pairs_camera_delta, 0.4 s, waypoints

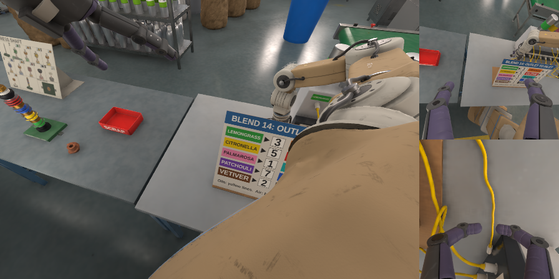R 308 -4 774, 22 60 77, 0 -79 61, 22, tips 0 -20 129, 0 19 130. L -133 -137 292, 33 12 94, 94 3 -33, 126, tips 0 75 146, 0 -74 147. Base. Head -45 52. Camera 648, 0 -61 -79

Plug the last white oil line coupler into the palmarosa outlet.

R: position x=+10 y=+0 z=+0 rotation rx=+0.0 ry=-0.1 rz=+0.0 grip=+4 thumb thumb_x=+0 thumb_y=-2 thumb_z=+1 index index_x=+0 index_y=+3 index_z=+1 | L: position x=-1 y=+0 z=+0 rotation rx=+0.0 ry=+0.1 rz=-0.1 | base forward=+0 left=+0 turn_left=+0.0
